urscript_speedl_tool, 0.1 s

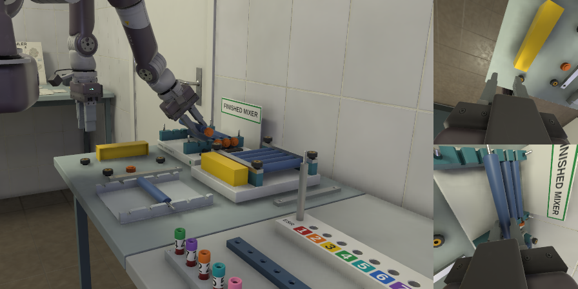R -46 245 1128, 55 77 33, 66 -64 39, 21. L -360 245 1104, 0 100 -1, 66 0 -75, 36. Base. Camera 339, 1 25 97, 100 -3 0

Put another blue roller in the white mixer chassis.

speedl(in_tool([0.007, -0.004, 0.007, 0.00, 0.00, 0.00]), a=5) # right
rq_move(255) # right
speedl(in_tool([0.000, 0.000, 0.000, 0.00, 0.00, 0.00]), a=5) # left
rq_move(157) # left
set_base([0.000, 0.000, 0.00])
